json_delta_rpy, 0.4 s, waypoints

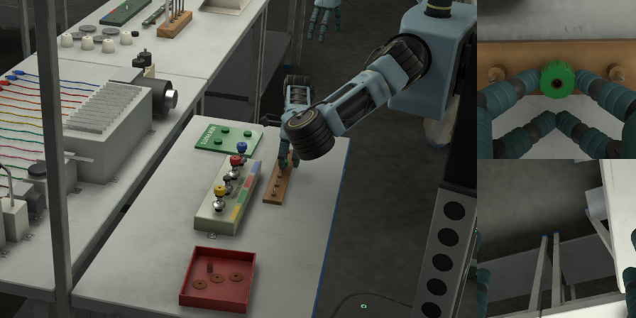R 426 -205 284, 0 0 -100, 0 100 0, 112, tips 19 -66 131, 19 66 131, -19 66 131, -19 -66 131. L 334 192 36, 0 0 -100, 27 -96 0, 22, tips 19 19 131, 19 -19 131, -19 -6 127, -19 6 127. Base. Camera -331 1830 981, 40 -79 -47, -88 -48 6

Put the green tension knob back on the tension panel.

{"right": {"position": {"x": -0.1, "y": 0.0, "z": 0.1}, "rotation": {"roll": 0.0, "pitch": -0.1, "yaw": 0.0}}, "left": {"position": {"x": 8.7, "y": 14.9, "z": 48.0}, "rotation": {"roll": 0.0, "pitch": 0.0, "yaw": 30.8}, "grip": 0.06, "thumb": {"thumb_x": 0.0, "thumb_y": -12.7, "thumb_z": -4.0}, "index": {"index_x": 0.0, "index_y": 20.0, "index_z": -8.0}, "middle": {"middle_x": 0.0, "middle_y": 5.4, "middle_z": -2.5}, "ring": {"ring_x": 0.0, "ring_y": -5.1, "ring_z": -2.4}}, "base": {"forward": 0.0, "left": -0.1, "turn_left": 0.0}}
